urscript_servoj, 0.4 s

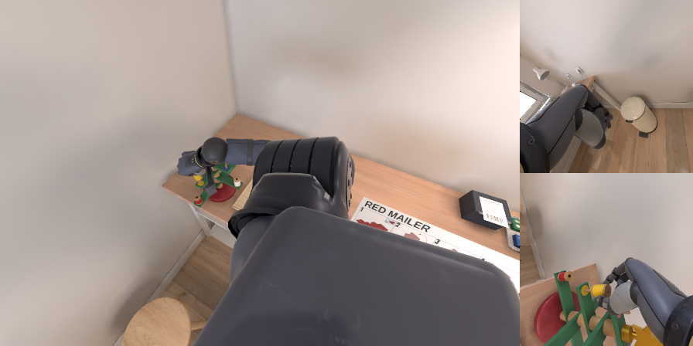R joints -21 51 7 122 28 -56 -6, 434 -415 211, 16 -39 -91, 92 39 0, 10, tips 15 29 124, 16 64 126, 7 45 63, -10 43 56, -22 42 51. L joints 9 79 -75 121 -28 -64 125, 338 410 118, 23 12 -97, -88 -41 -26, 0, tips 21 -44 80, 18 -48 125, 6 -43 74, -10 -40 66, -22 -39 60. Torso joints 881. Base. Head -71 52. Camera 75 -71 785, 20 -58 -79, -95 -32 0
servoj([-0.3714, 0.8903, 0.1279, 2.1227, 0.4927, -0.9777, -0.0961]) # right
rq_move(228) # right
set_thumb([0.015, 0.029, 0.124]) # right
set_index([0.016, 0.064, 0.126]) # right
set_middle([0.007, 0.045, 0.063]) # right
set_ring([-0.010, 0.043, 0.056]) # right
set_little([-0.022, 0.042, 0.051]) # right
servoj([0.1537, 1.3848, -1.3060, 2.1063, -0.4804, -1.1240, 2.1770]) # left
rq_move(255) # left
set_thumb([0.021, -0.044, 0.080]) # left
set_index([0.018, -0.048, 0.125]) # left
set_middle([0.006, -0.043, 0.074]) # left
set_ring([-0.010, -0.040, 0.066]) # left
set_little([-0.022, -0.039, 0.060]) # left
set_torso([0.881])
set_base([0.000, 0.000, 0.0000])
set_head([-1.2400, 0.9092])

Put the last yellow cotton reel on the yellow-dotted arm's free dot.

servoj([-0.3752, 0.8762, 0.1145, 2.1033, 0.4757, -0.9540, -0.1018]) # right
rq_move(255) # right
set_thumb([0.017, 0.042, 0.120]) # right
set_index([0.017, 0.052, 0.122]) # right
set_middle([0.006, 0.044, 0.063]) # right
set_thumb([0.022, -0.045, 0.081]) # left
set_index([0.017, -0.048, 0.125]) # left
set_middle([0.006, -0.043, 0.075]) # left
set_base([0.000, 0.000, 0.0002])
